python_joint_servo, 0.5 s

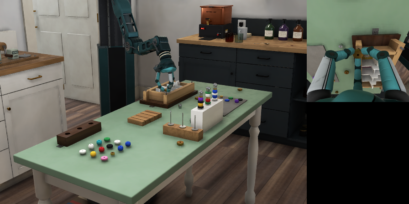R joints -22 24 85 -7 -69 -169, 550 196 99, 0 0 -100, -98 -20 0, 21, tips 0 -18 152, 16 9 153, -17 10 152. Torso joints 762. Base. Camera 2440 -278 644, -93 20 -30, 21 98 -2
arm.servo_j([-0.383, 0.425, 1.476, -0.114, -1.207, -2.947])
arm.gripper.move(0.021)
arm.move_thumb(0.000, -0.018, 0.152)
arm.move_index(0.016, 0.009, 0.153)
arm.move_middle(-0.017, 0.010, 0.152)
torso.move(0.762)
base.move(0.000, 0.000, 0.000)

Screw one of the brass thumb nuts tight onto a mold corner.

arm.servo_j([-0.383, 0.425, 1.477, -0.114, -1.208, -2.947])
arm.gripper.move(0.007)
arm.move_thumb(0.000, -0.010, 0.149)
arm.move_index(0.004, 0.002, 0.147)
arm.move_middle(-0.007, 0.006, 0.147)
